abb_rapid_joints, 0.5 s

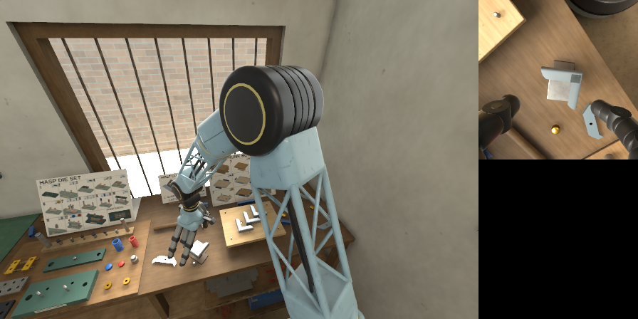R joints -20 23 11 121 -7 37 -106, 535 260 164, 0 0 -100, -78 63 0, 87, tips 0 -59 176, 30 124 158, 0 51 178, -30 123 158. Torso joints 479. Base. Head -12 33. Camera 27 185 870, 82 -18 -55, -21 -98 0
MoveAbsJ [-19.6,22.8,10.9,120.7,-7.3,37.0,-105.6], vmax, fine, tool0;
g_MoveTo 86.9;
Set_thumb [0.0,-59.0,175.8];
Set_index [30.3,123.8,157.9];
Set_middle [0.0,51.2,178.1];
Set_ring [-30.3,122.7,158.2];
Set_torso [479.1];
Set_base [0.0,0.0,0.0];
Set_head [-12.1,33.5];

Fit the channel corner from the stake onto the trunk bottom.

MoveAbsJ [-19.6,21.8,10.0,125.8,-6.6,33.4,-102.0], vmax, fine, tool0;
g_MoveTo 88.8;
Set_thumb [0.0,-57.0,175.8];
Set_index [30.3,125.7,155.7];
Set_middle [0.0,55.2,178.1];
Set_ring [-30.3,124.8,156.7];
